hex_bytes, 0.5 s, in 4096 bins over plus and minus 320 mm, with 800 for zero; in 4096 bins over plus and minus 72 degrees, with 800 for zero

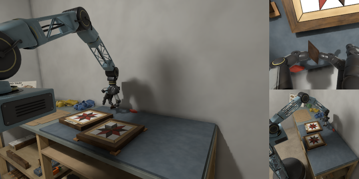R -187 339 1204, -3 100 4, -66 -5 75, 28, tips 0 -28 158, 30 108 170, 0 23 160, -30 106 170. Base. Camera 420, -1 17 98, 100 4 0

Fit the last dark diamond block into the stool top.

9CD5467B180680B745E938008008008007F280A8008008008007EE80C800800800
